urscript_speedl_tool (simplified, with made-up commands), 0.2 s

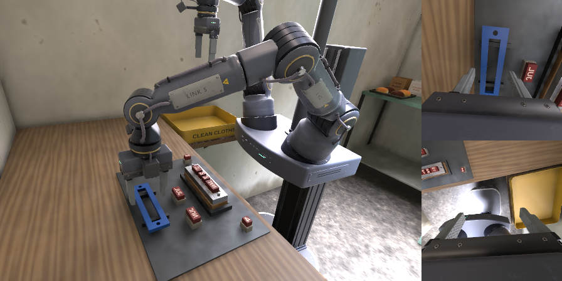R -15 92 864, 0 100 0, -41 0 91, 110. L -127 381 461, 0 100 0, 86 0 51, 66. Camera 1295, 3 43 90, 100 -7 0

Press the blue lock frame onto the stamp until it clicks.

right: speedl(in_tool([0.000, 0.000, 0.000, 0.00, 0.00, 0.00]), a=5)
right: rq_move(0)
left: speedl(in_tool([0.001, -0.001, 0.054, -0.01, 0.00, 0.04]), a=5)
left: rq_move(103)
